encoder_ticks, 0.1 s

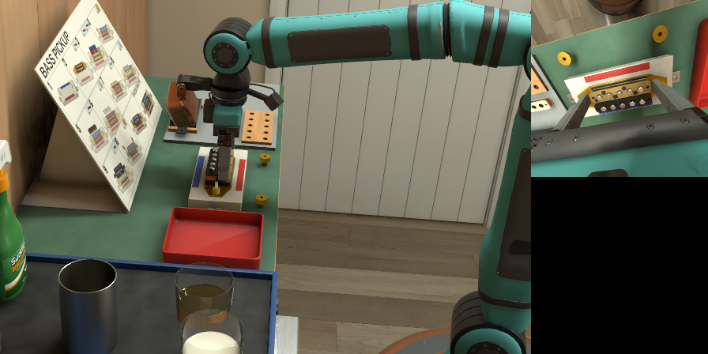R joints 8 -5 108 0 77 -11, 595 -72 53, -1 0 -100, -5 100 0, 110. Camera 448 1371 858, 4 -86 -50, -99 -9 7
2136,1991,3275,2048,2928,1928,110

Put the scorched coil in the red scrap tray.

2135,1992,3281,2048,2922,1928,110
